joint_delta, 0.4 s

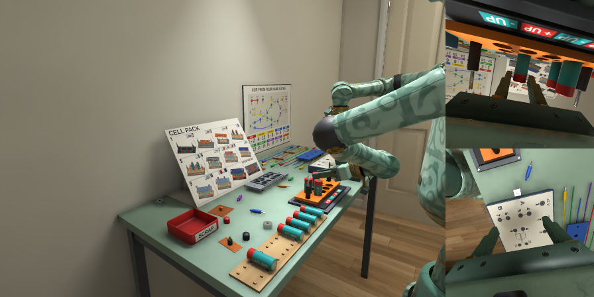R joints 89 65 -88 117 -129 104 116, 422 -302 154, 0 0 -100, 99 -12 0, 92. L joints 75 -3 -123 103 41 -126 -17, 440 -59 76, 94 -11 -34, 12 99 2, 34. Torso joints 327. Base. Camera 223 840 388, 57 -79 -22, -82 -57 -5

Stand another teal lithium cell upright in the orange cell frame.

L503504508510505491497506 B500500500
